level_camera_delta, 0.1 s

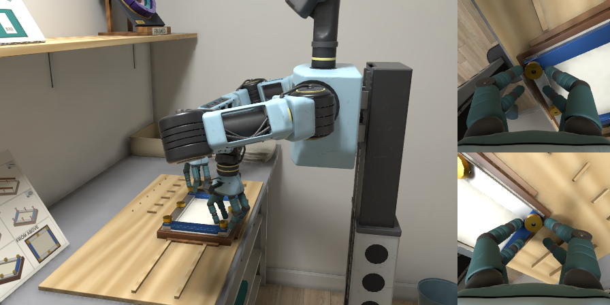R -104 511 1327, 0 100 0, -44 0 90, 32, tips 18 -24 131, 19 24 132, -19 23 131, -19 -23 131. L -2 512 1074, 0 100 0, -78 0 62, 31, tips 19 24 131, 19 -24 131, -19 -24 131, -19 23 131. Base. Camera 1403, 0 29 96, 100 0 0

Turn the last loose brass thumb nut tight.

R493501508500431500499t500500500i500500500m500500500r500500500 L490500504500430500501i500500500m500501500r500500500 B500500500
